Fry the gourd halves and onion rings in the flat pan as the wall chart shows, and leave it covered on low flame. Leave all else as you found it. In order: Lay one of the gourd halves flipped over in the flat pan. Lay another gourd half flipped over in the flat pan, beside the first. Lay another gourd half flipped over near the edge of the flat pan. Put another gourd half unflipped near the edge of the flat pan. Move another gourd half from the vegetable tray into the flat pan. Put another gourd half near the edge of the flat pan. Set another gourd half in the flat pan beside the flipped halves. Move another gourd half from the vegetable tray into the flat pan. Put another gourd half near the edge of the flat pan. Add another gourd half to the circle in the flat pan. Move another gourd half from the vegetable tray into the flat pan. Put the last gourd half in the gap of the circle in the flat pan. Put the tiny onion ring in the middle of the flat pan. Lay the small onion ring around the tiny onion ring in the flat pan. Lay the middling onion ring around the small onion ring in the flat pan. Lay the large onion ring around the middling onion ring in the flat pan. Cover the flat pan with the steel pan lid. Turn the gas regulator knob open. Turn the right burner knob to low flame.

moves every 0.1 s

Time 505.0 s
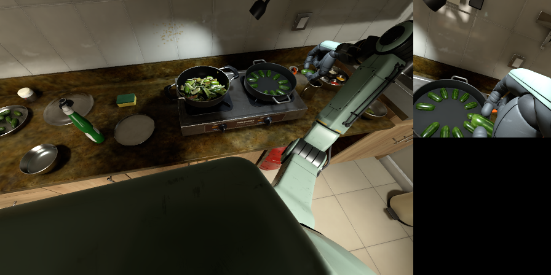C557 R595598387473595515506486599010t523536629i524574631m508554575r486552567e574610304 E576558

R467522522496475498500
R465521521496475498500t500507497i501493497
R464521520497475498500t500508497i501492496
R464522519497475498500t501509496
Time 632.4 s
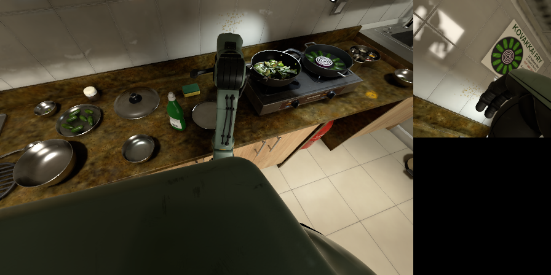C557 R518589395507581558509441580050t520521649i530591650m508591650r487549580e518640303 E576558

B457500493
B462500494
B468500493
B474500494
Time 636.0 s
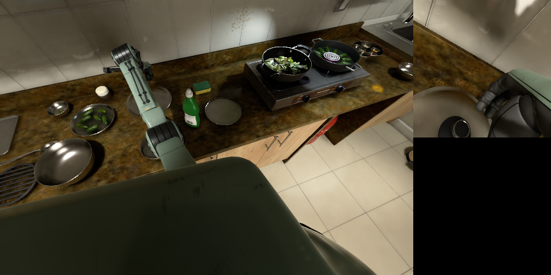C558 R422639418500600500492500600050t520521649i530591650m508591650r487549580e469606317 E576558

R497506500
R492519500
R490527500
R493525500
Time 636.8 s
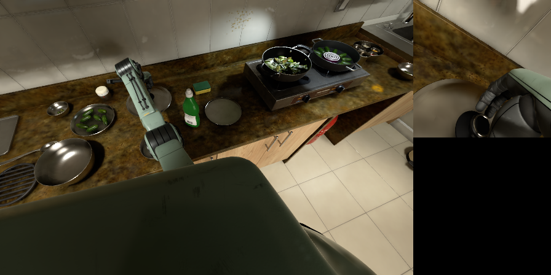C558 R418653419500600500492500600050t520521649i530591650m508591650r487549580e468608315 E576558

R500501500
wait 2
Rt500503500i500497500m500496500
Rt500505500i500496500m500494500
Ri500496500
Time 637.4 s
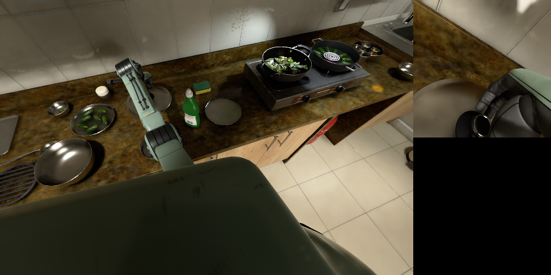C558 R418653419500600500492500600045t520524649i530588650m508587650r487549580e468608315 E576558

Rt500504500i500496500m500494500
Rt500504500i500496500m500494500
Ri500496500m500499499
Rt499500500i500496500
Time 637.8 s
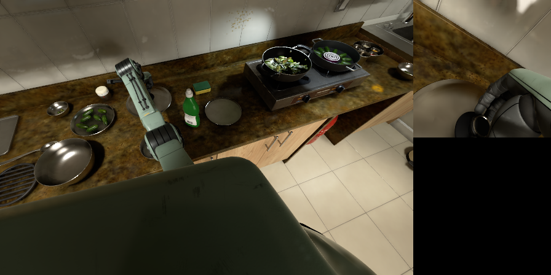C558 R418653419500600500492500600036t520527649i530583650m508583650r487549580e468608315 E576558

Rt500499500i500496500
Ri500496500
Rt500503500i500499500m500499500
Rt501512498i500496499m500496499r500500497
Rt501513498m500495499r500500496
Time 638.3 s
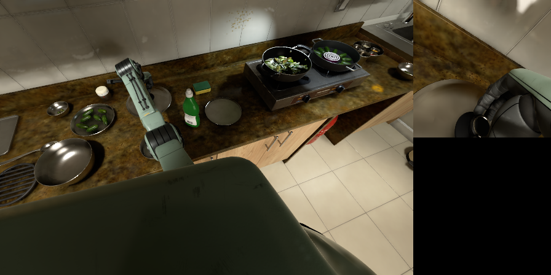C558 R418653419500600500492500600034t520528649i531580650m508583649r487549579e468608315 E576558

R500498500t501513497i499495498
R500495500t501514497i499493498m500494498r500500497
R500490500t501516496i499492498m500493498r500500497
R500486500t501518495i499490497m500491497r500500497
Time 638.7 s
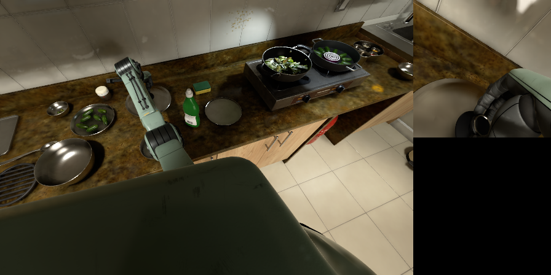C558 R419652418500600500492500600032t520530648i531580650m508583649r487549574e468608315 E576558

R500483500t501520494i499489497m499490496r500500497
R500479500t502523494i498488497m499489496r500501497
R500480500r500501497
R500488500t502522494r500501497
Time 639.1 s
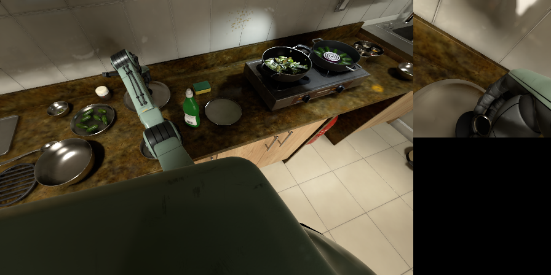C558 R418644419500600500492500600031t520531648i531580650m508583649r487549571e468606316 E576558

hold
Rr500501498
hold
R506495501500501500500
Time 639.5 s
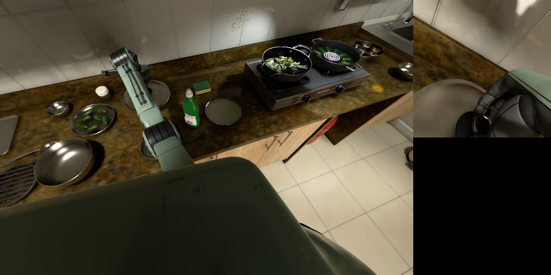C558 R418643419500600500492500600031t520531648i530580650m507582649r487551568e468605316 E576558

R519488503500503500500
R532480506500506500500
R543474510499508500500
R548469512499509499500
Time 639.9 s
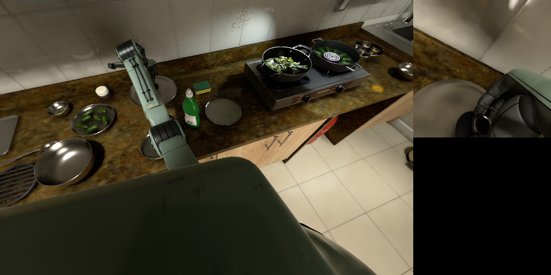C558 R431636421500600499500501600031t520531648i530580650m507582649r487551568e472606319 E576558

R550468514499509499500
R549469514499509500500
R549468515499509500500
R549467515500510499500
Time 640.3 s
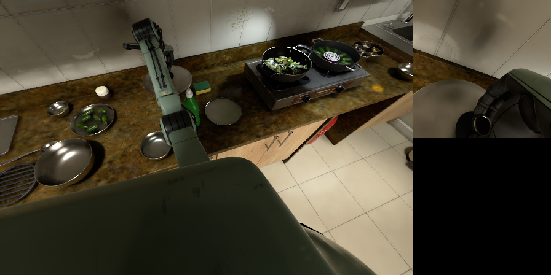C558 R453622428500600498514502599031t520531648i530580650m507582649r487551568e481600325 E576558

R550467515501510499500
R549468514501510500500
R550468512501510500500
R551469509500510499500
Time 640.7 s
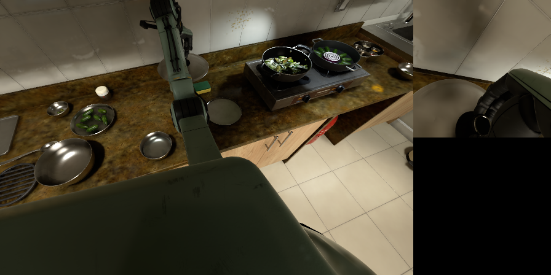C558 R475608434500600500529500596031t520531648i530580650m507582649r487551568e489592331 E576558

R552470504500511499500
R553471498500512500500
R553474491500512500500
R553476486500512499500
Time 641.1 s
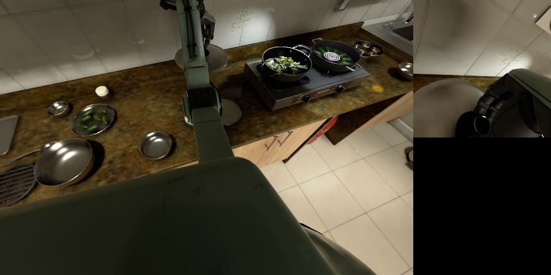C558 R498596434500600500545501589031t520531648i530580650m507582649r487551568e499587334 E576558

R552478482500512499500
R547480481500511500500
R539484483500510500500
R527489488500507499500
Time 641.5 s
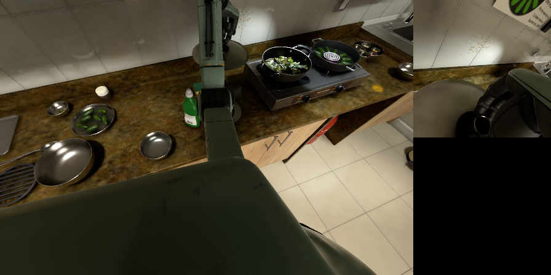C558 R518588426499600500560500580031t520531648i530580650m507582649r487551568e508588335 E576558

R512494495
R501498499
hold
hold
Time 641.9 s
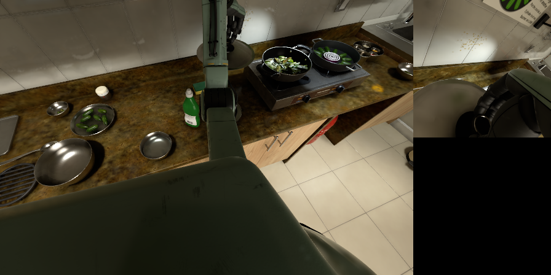C558 R522587425500600500562500579031t520531648i530580650m507582649r487551568e510588335 E576558

R500499499
hold
B502500500
B505500499
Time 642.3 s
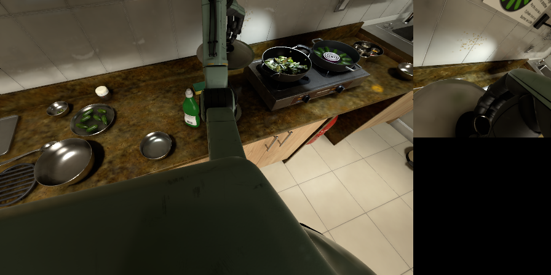C558 R522587425500600500562500579031t520531648i530580650m507582649r487551568e509588335 E576558

B510500498
B514500497
B518500497
B522500496
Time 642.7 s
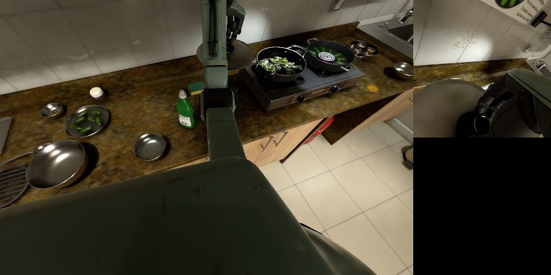C558 R522587425500600500562500579031t520531648i530580650m507582649r487551568e508588335 E576558

B526500495
B530500495
B533500494
B537500493
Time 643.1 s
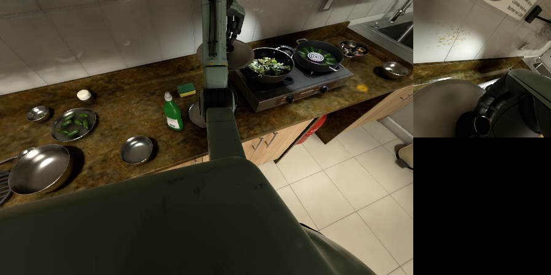C558 R522587425500600500562500579031t520531648i530580650m507582649r487551568e509588335 E576558

B540500493
B544500493
B547500492
B549499491
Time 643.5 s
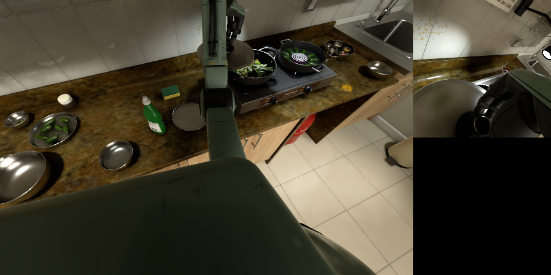C558 R522587425500600500562500579031t520531648i530580650m507582649r487551568e506588335 E576558

Rt501522494m500489496r500501500 B552499490
B555499491
B557500492
B559500491
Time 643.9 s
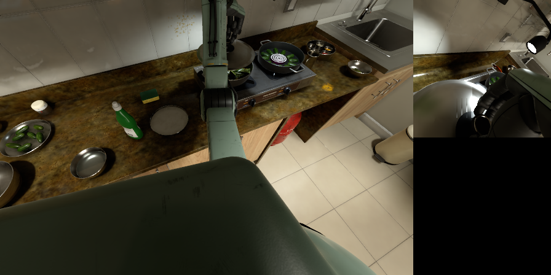C558 R522587425500600500562500579031t519531648i530580650m508583649r487552568e506588334 E576558

B561499489
B563499488
B564499490
B565499490
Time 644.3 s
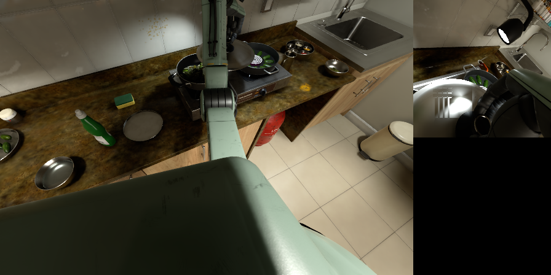C558 R522587425500600500562500579031t519531648i530580650m508583649r487552568e505588334 E576558

B566499490
B566499490
B566499489
B566499489
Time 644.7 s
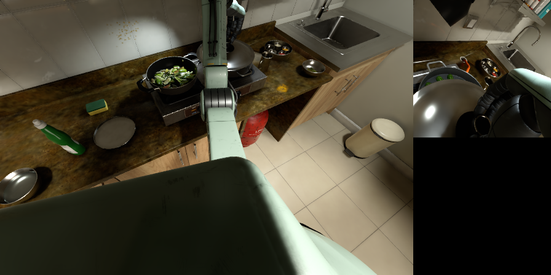C558 R522587425500600500562500579031t519531648i530580650m508583649r487552568e505588334 E576558

B567500490
B567500490
B566499488
B564499487
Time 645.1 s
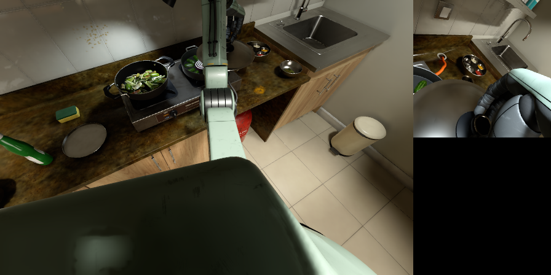C558 R522587425500600500562500579031t519531648i530580650m508583649r487552568e509588335 E576558

B563499490
B561500491
B560500491
B558499489
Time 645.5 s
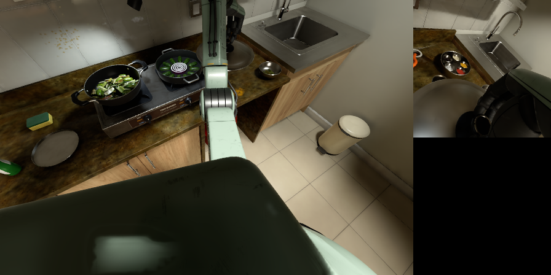C558 R522587425500600500562500579031t519531648i530580650m508583649r487552568e506588334 E576558

B556499489
B554499492
B551500493
B548500492
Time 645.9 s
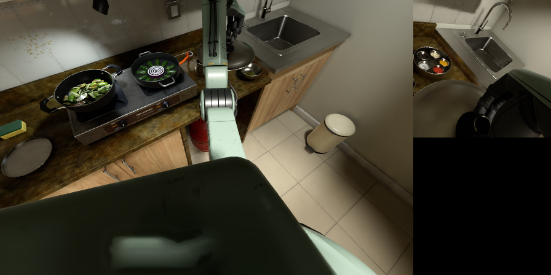C558 R522587425500600500562500579031t519531648i530580650m508583649r487552568e506588335 E576558

B545500492
B542500492
B538500493
B535500493
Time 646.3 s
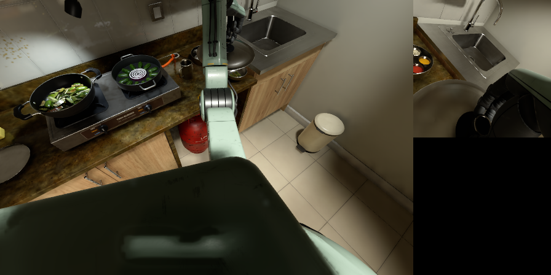C558 R522587425500600500562500579031t519531648i530580650m508583649r487552568e507588335 E576558

B531500494
B528500495
B524500496
B520500496
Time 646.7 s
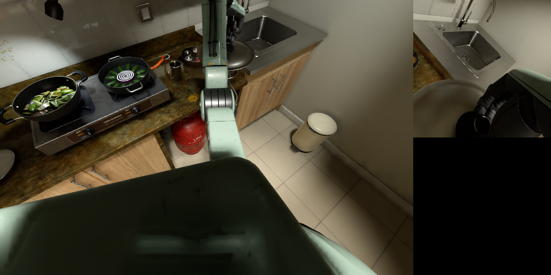C558 R522587425500600500562500579031t519531648i530580650m508583649r487552568e508588335 E576558

B515500497
B511500498
B507500499
hold
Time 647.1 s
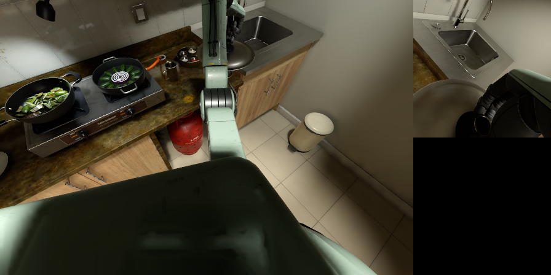C558 R522587425500600500562500579031t519531648i530580650m508583649r487552568e509588335 E576558

B503500502
B506500507
B510500514
B513500521
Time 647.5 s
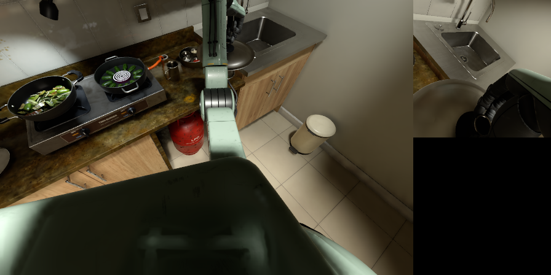C558 R522587425500600500562500579031t519531648i530580650m508583649r487552568e509588335 E576558

R500499500 B518500527
B522500532
B526501537
B530501543
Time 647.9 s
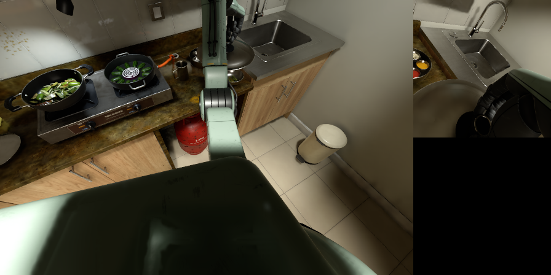C558 R521587425500600500562500579031t519531648i530580650m508583649r487552568e509588335 E576558

R499499500 B533501547
B536502551
Rt503522494m500488496 B539502556
B541502558
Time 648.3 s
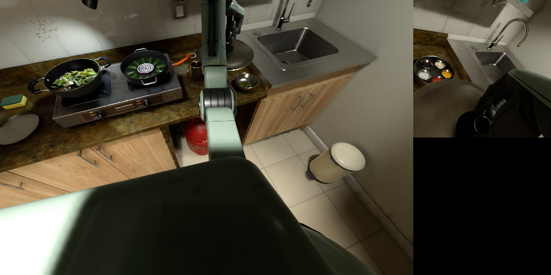C558 R521587425500600500562500579031t519531648i530580650m508582649r487552568e509588334 E576558

B543502560
B545503564
B547503567
R499500500 B548503567
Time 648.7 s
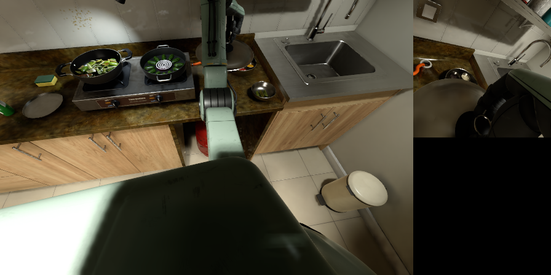C558 R521587425500600500562500579031t520531648i530580650m508582649r487552568e509588334 E576558

B548503567
R500499500 B548503568
B548503567
B547503566
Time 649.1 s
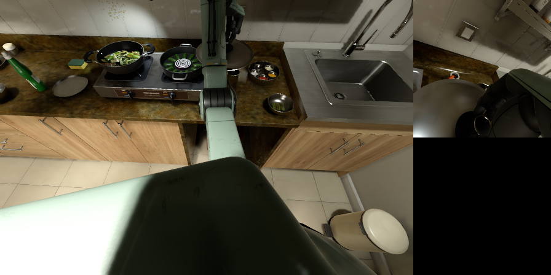C558 R521587425500600500562500579031t520531648i530580650m508582649r487552568e509588334 E576558

B546503566
B545503564
B544503561
B542503558
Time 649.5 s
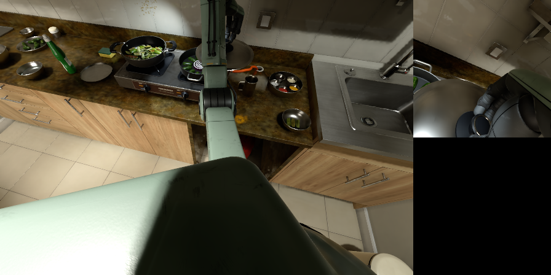C558 R521587425500600500562500579031t520531648i530580650m508582649r487552568e509588334 E576558

B539502554
R500499499 B536502549
B533502546
B530502543
